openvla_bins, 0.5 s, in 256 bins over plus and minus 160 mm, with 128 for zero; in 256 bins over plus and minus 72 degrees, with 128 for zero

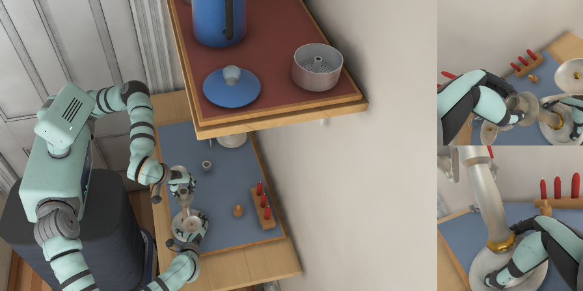R -103 275 1373, -43 -26 86, 83 -50 26, 81, tips 14 -7 103, 20 89 104, 5 90 105. L -110 146 1219, 3 63 78, -89 38 -27, 24, tips 12 -21 105, 20 -57 105, 6 -58 105. Base. Camera 1273, -3 -63 -78

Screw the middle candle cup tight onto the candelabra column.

128 128 128 128 128 128 219 128 128 128 128 128 128 128 128 128 128 127 129 129 171 181 23 127 125 127 128 130 127 128 130 127 128 128 128
